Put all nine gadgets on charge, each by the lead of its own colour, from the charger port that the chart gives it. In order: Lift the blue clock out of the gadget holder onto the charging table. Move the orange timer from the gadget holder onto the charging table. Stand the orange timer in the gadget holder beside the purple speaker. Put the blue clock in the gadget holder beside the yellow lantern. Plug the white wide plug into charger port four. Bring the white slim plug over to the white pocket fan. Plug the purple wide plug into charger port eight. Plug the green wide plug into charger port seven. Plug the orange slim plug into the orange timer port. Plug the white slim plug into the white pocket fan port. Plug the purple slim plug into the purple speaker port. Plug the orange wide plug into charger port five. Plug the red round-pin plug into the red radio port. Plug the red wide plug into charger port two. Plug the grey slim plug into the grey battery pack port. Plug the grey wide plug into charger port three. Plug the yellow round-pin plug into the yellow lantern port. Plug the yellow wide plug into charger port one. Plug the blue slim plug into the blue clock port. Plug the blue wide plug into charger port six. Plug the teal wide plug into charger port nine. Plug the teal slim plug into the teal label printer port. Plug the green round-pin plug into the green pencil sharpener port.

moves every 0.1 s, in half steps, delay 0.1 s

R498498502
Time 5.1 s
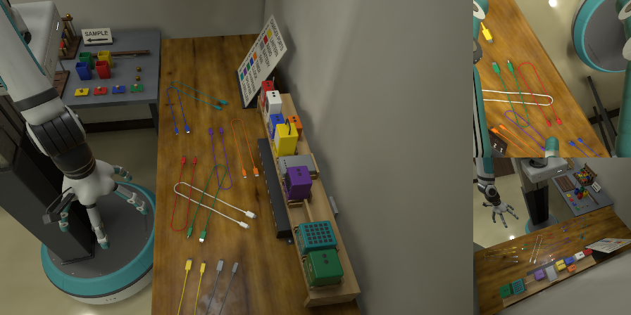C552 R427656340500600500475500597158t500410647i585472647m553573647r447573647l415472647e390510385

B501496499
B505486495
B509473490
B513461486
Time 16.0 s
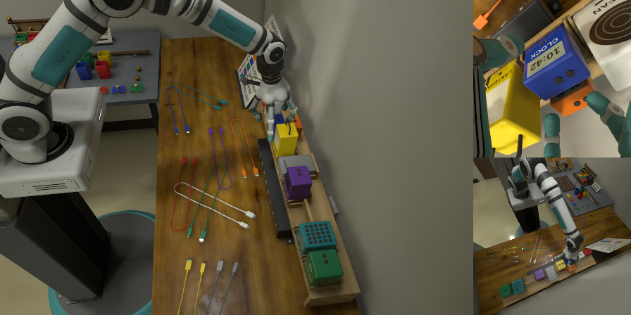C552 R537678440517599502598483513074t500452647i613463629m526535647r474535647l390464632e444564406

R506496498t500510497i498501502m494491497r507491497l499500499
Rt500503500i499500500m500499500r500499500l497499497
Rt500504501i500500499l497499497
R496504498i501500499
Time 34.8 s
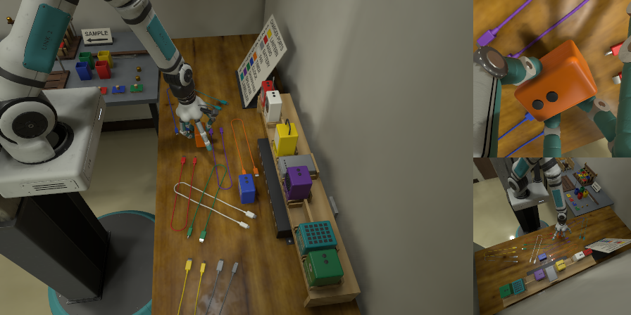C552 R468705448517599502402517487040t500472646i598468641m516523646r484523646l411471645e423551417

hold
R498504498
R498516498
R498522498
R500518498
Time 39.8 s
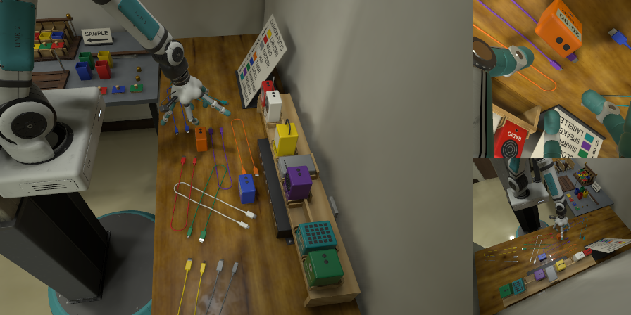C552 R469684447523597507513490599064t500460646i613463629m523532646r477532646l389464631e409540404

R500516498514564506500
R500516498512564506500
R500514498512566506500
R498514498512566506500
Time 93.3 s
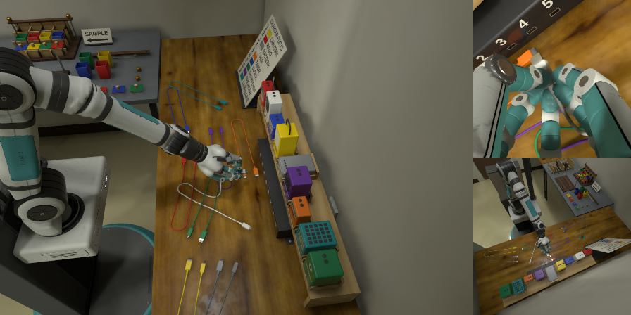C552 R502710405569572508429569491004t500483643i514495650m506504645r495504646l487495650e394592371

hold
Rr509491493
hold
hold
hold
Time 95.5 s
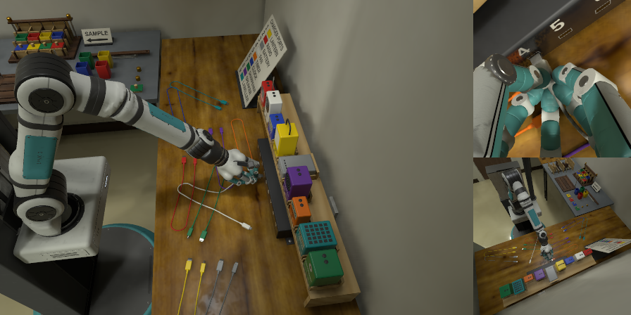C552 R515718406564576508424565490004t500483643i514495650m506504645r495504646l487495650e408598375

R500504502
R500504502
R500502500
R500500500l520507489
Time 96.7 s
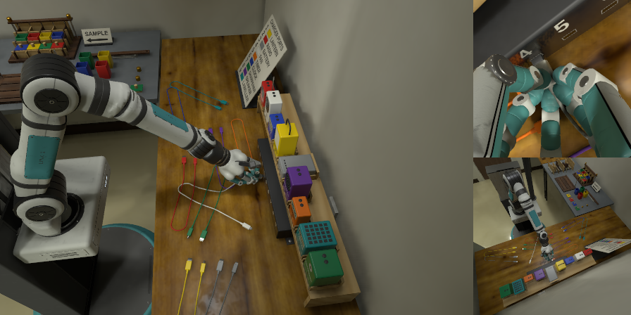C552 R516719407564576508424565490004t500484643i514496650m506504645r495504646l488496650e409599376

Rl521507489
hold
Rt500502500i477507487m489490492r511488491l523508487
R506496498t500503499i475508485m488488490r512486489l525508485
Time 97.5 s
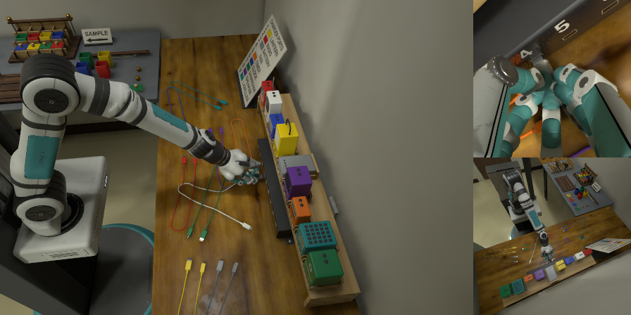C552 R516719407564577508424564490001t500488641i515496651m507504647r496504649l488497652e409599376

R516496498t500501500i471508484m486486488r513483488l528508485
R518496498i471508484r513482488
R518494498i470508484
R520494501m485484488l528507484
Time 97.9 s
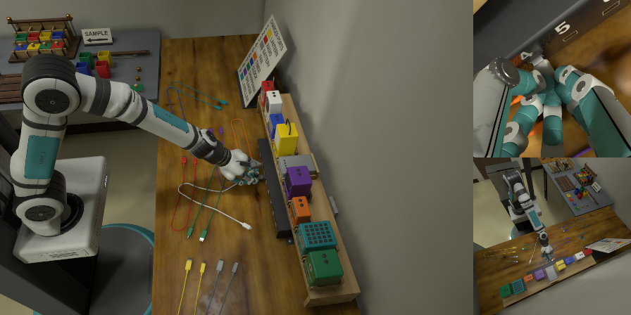C552 R517719407564577508424564490002t500489641i515497652m508505648r497506650l489498652e410599376

R522494501t500501500i469508484m484484488r513480486
hold
Ri468507484m484483488r514479486
Rm484482488l529506484
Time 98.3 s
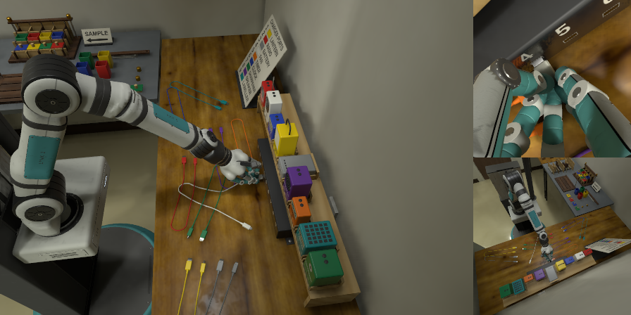C552 R517719407563577508424564490002t500490641i515498653m507506649r496506651l489499652e410599376

Ri468507483
Rm483481487
hold
Rr516479485
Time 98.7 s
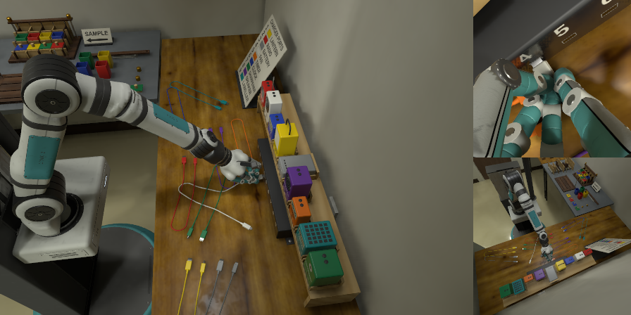C552 R517719406563577508424564490002t500490641i513499653m506505651r495506651l487499652e410599376

Rt500501500m484482486l531507483
R512494500
R508496500r517480485
Rm484482487
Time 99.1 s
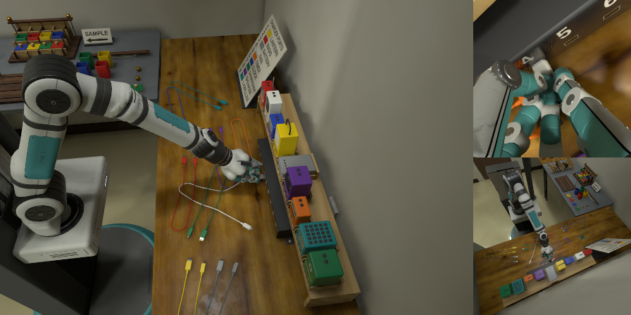C552 R517718407564577508424564490000t500490641i513497653m506504650r494504651l487498653e410599376

hold
R500500498500500500500
Ri470509483
hold
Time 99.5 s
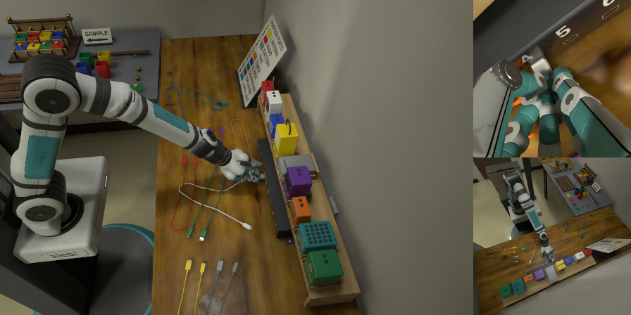C552 R517718407564577508424564490000t500490641i512495653m505502649r493502650l487495653e409599376

hold
Rl532511482
hold
R502498498
hold
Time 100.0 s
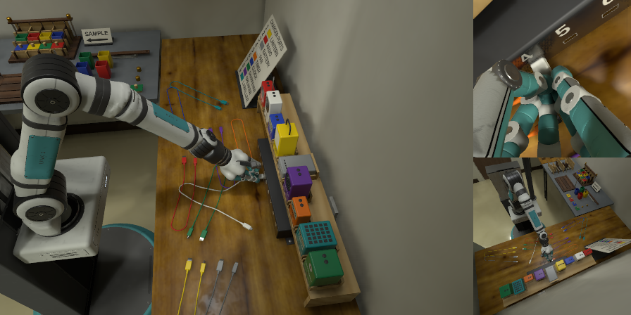C552 R517718407564577508424564490000t500490641i512495653m505501649r493502650l487495653e409599376

R500498498
R498498498
R496498498
hold
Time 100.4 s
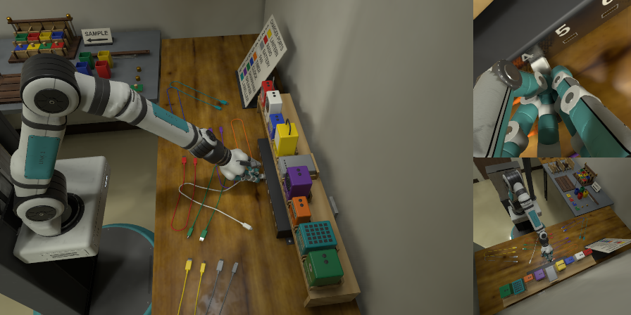C552 R517718407564577508424564490000t500490641i512495653m505501649r493501650l487495653e409598375

R496500498
hold
hold
R498498498
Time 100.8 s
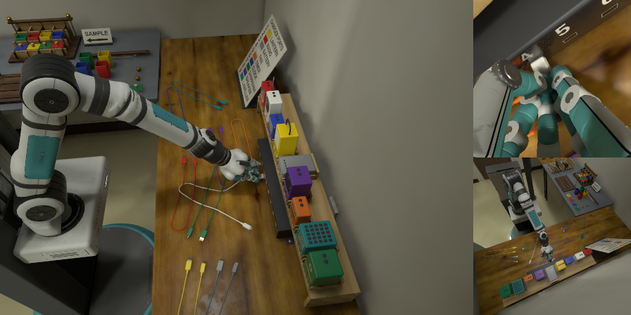C552 R517718407564577508424564490000t500490641i512495653m505501649r493501650l487495653e409598375

R502498498i470511483r517483486
Rt500498501i479508489m490492493r512490492l523509488
Rt500492504i498502496m502508500r500506499l504502496
Rt500489505i509498496m506513499r494514499l492498496
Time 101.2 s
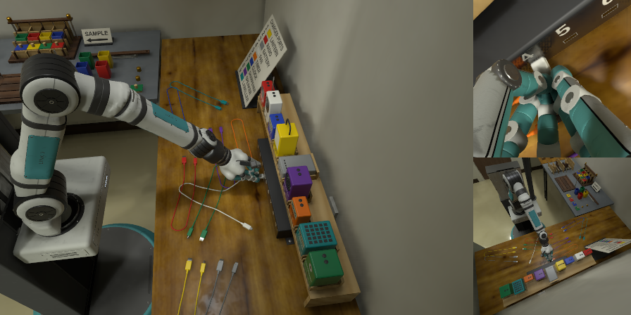C552 R517718407564577508424564490001t500487643i512495653m504502649r492502650l485494653e409599375

Rt500491504i510498493m509516498r493517496l492498492
Rt500495502i510497493m512520497r492518496l491498492
Ri506498497m507511498r496512498l494499496
Ri502500500m502503499r497511501l498500500
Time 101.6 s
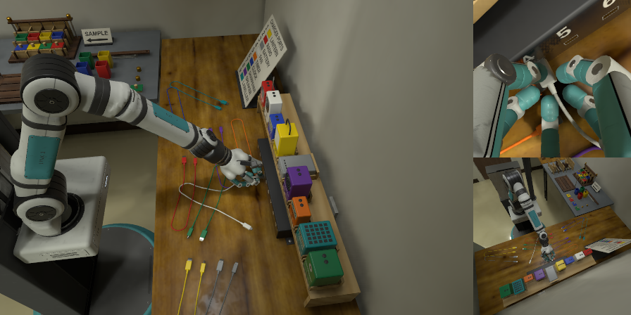C552 R517718407564577508424564490027t500478647i522493645m514520646r488513643l478493644e409598375

Rt500498500i501500502m500500501r496512503l499499502
R498498498t500498500r496513504
R498494498t500497500i501499501m500501501r495515505l499499501
R494486498r495515505
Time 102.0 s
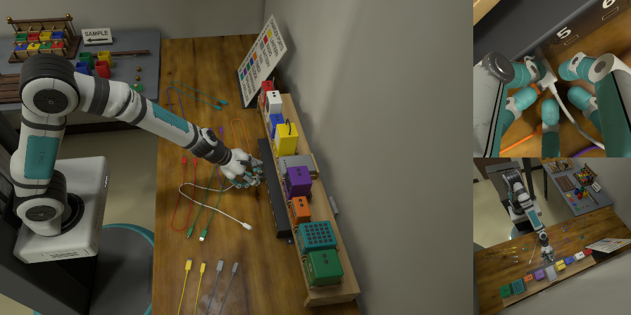C552 R517717406564577508424564491031t500476647i523493647m514520647r486517644l477492646e409598375

R488476498t500498500i502499500m501501500r495515505l498500500
R482462496500500498500t500498500i503499500m502502500r495512503l497499500
R482456496t500498500r498502501
R488470498m501501500r502494499
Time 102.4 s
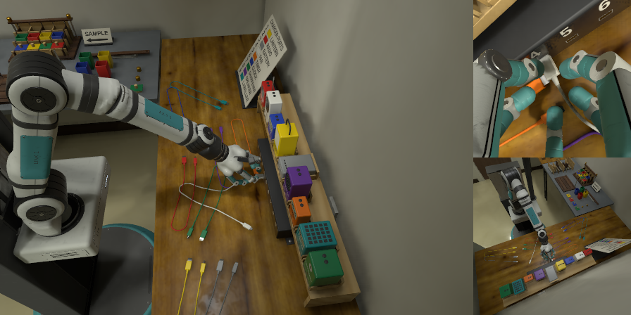C552 R514710406564576508424565491044t500474647i525491647m516521647r481531648l475492646e402595373

Rr503491499
R498498498
hold
R496494496t500498500i502500500m501501500r500500499l499500500
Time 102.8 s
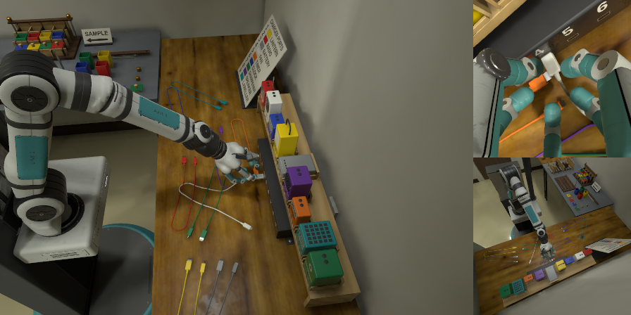C552 R513709406564576508424565490039t500473647i526491647m516522647r484523647l474491647e401595373

R482480488500502500500t500495500i505499500m503504500r497503500l495499500
R469462475498508502500t500493500i506498500m504506500r496505500l494498500
R463448457492518508500t500495500
R463446445490528514500i503499500
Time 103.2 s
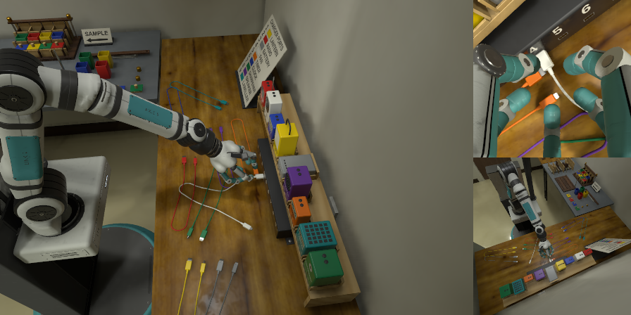C552 R508702401563578502422563494050t500467647i531490647m519526647r481526647l469490647e393592370

R472452435491536522500
R490466422495542534500
R506482414503544546500
R516496414511544550500
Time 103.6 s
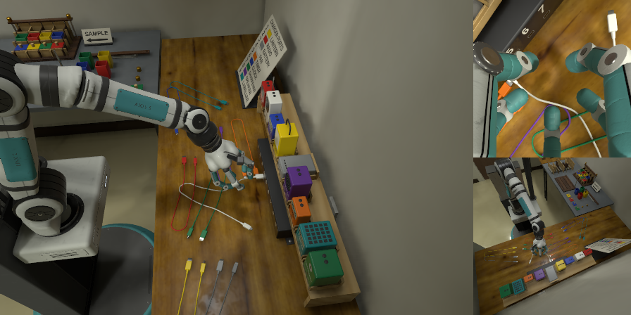C552 R505695384540590484411543517052t500466647i532489647m520528647r480527647l468489647e393592368

R522508417521540553500
R522524417531534553500
R520536424531526545500
R511546444521516529500
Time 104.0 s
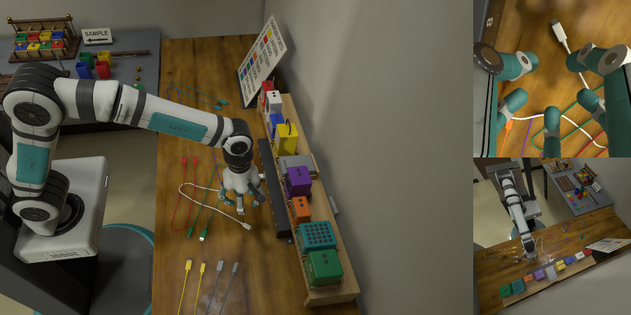C552 R509702366499600500411499546052t500466647i532489647m520528647r480527647l468489647e413599364

R505542466512508516500
R500522484506504506500
hold
hold
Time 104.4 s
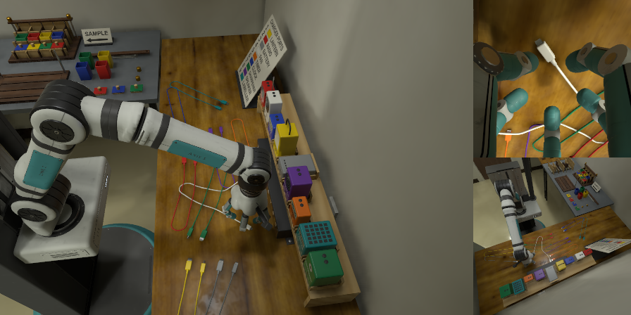C552 R509706363494600504412493548052t500466647i532489647m520528647r480527647l468489647e419603361

hold
R498522500498506496500t500503500i497501500m498497500r502497500l503501500
R498542502496510494500t500506500i495502500m497495500r503495500l505502500
R498546502i495502500r503495500
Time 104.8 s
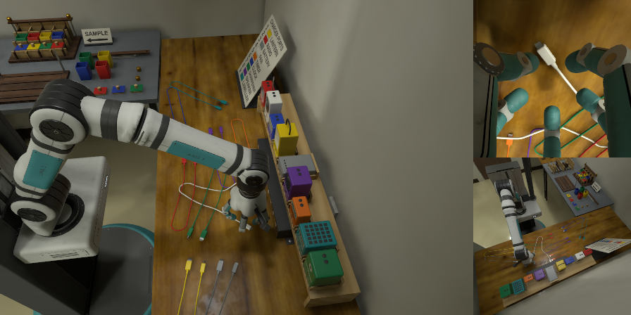C552 R509711364496600503414495551047t500469647i530490647m519526647r481525647l470490647e420603361

R498536500498502498500t500505500i495502500m497495500r504495500l505502500
R498526498t500501499i498500499m499499499r501499499l501500499
R498514498t500509497i488504495m492490495r508490495l512504495
R498510498t500502500i498500500m499499500r501498500l501500500
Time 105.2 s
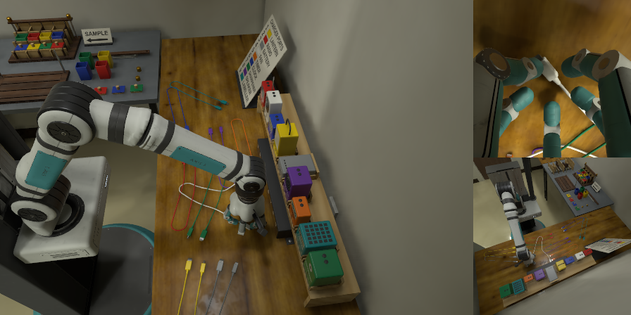C552 R509717364497600502415496552035t500474646i524492646m515521646r485520646l476492645e422604362

R498508498t500503499i495502498m497496498r503495498l505501498
R498508498t500512494i484505491m490486491r510486491l516505492
R498506500t500499500i501500500m500500501r501500500l499500500
R498504500t500505498i494502497m496495497r504495497l506502497
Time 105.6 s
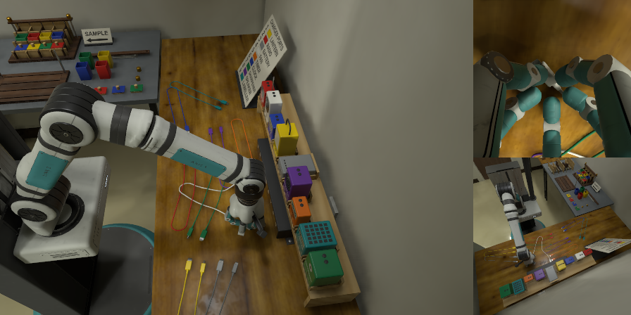C552 R509719364497600502415496552013t500483642i513496641m508511641r492510641l487495641e423605362

Rt500492504i511497506m506509506r493510506l490497506
Rt500493504
Rt500491505
Rt500491504
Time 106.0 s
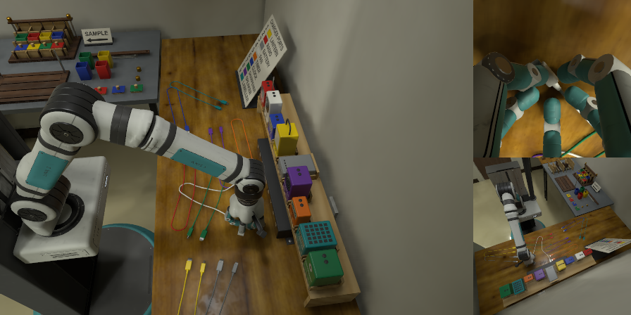C552 R509719364497600502415497552028t500480645i523493646m513519646r486519646l478493646e422605362

R500504496t500491504m501501500
R502506496t500491504
Rt500491504
Rt500492503
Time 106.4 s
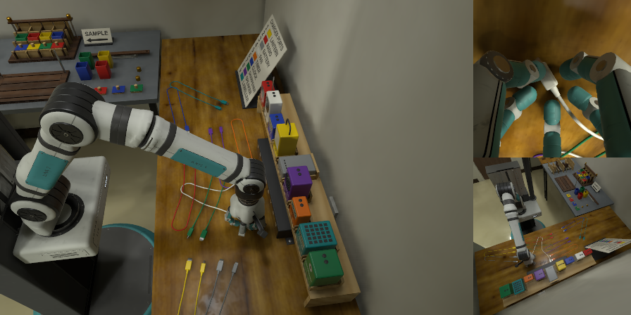C552 R509720364497600502415497552034t500473648i524493646m514520646r486520647l477492647e423605362

Rt500496501
Rt500497501
hold
Rt500499501
Rt500500501
Rt500501500
R498502500500500500500
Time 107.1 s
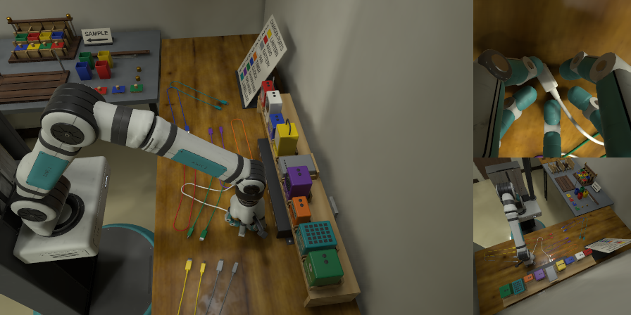C552 R509719364497600501415497552035t500473648i524493646m514520646r486520647l477492647e423605362

R496506500498500496500
R496508500496500492500t500501500
Rt500501500
R496506500
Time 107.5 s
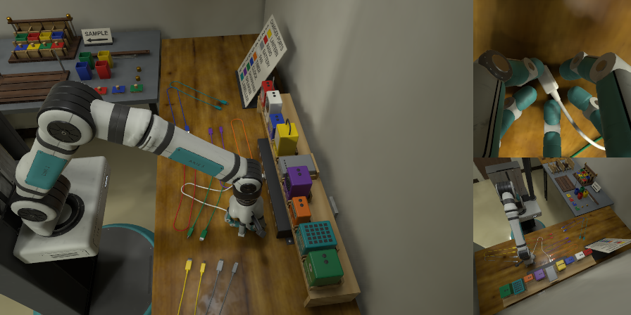C552 R509720364502600499415502552034t500474647i524493646m514520646r486520647l477492647e421604362

Rt500501499
hold
hold
hold
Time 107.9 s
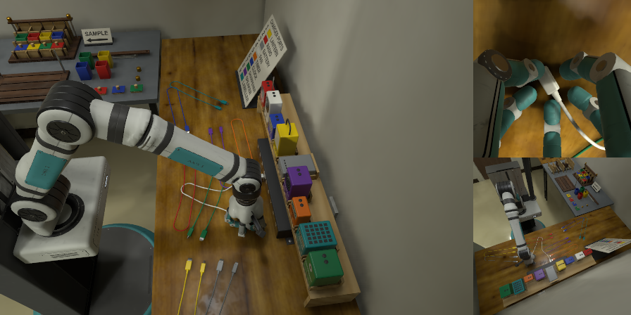C552 R510720363502600499415502552033t500475646i524493646m514520646r486520647l477492647e421604362

Ri499500500m499499500r501499500l502501500
Rt500504500i496501500m497496500r503496500l505502500
hold
Ri495501500m497496500r503496500l505502500
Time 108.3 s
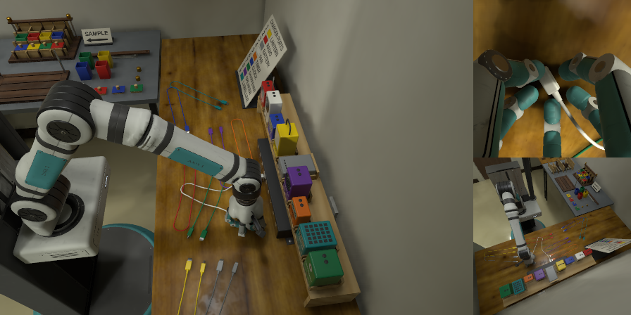C552 R510720363502600499415502552027t500477646i521493647m512517647r488517647l480494647e421604362

Rt500503501i495501500m497496500r503496500l505502500
Rt500503501i495501500m497496500r503496500l505502500
R496506500500500502500t500503501i495502500m497496500r503495500l506502500
Rt500504501i495502500m497496500r503495500l506502500
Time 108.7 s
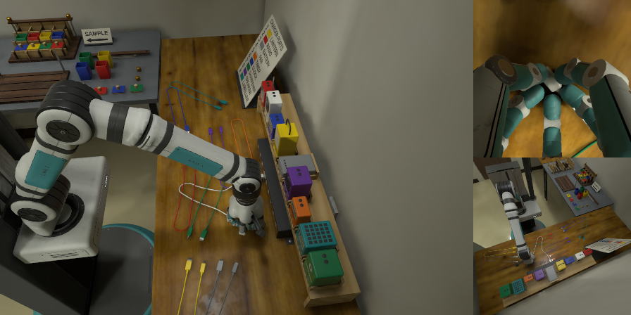C552 R510720363502600499415503552018t500480646i516495647m509513647r491513647l486496647e421604362

Rt500505500i495502500m500499500r503495500l506502500
Rt500506500i495502500r501499499l506502499
Rt500507499i495502500l508502502
Rt500507499i499500499l505501501
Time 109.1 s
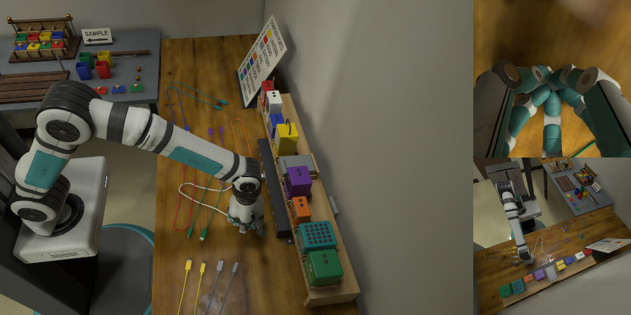C552 R510719363503600499415503552015t500484647i511497648m510513648r492512648l491497649e421604362

Rt500502498i497500498m498497498r503496498l503501496
hold
Rt500502498i498500499
Ri497501499l502501497
